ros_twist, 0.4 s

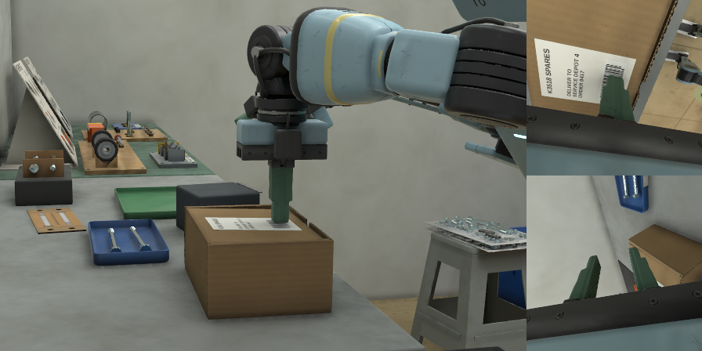R 564 -191 185, 85 25 -47, -49 1 -87, 40. L 569 2 101, 0 -1 -100, -100 3 0, 0. Base. Camera 843 1056 320, -23 -96 -15, -97 23 1

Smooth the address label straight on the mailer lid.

right_twist: {linear: {x: 0.001, y: -0.001, z: -0.001}, angular: {x: 0.00, y: 0.00, z: 0.00}}
right_gripper: {position: 0.040}
left_twist: {linear: {x: 0.001, y: 0.000, z: -0.015}, angular: {x: 0.00, y: 0.00, z: 0.00}}
left_gripper: {position: 0.000}
cmd_vel: {linear: {x: 0.000, y: 0.000}, angular: {z: 0.000}}
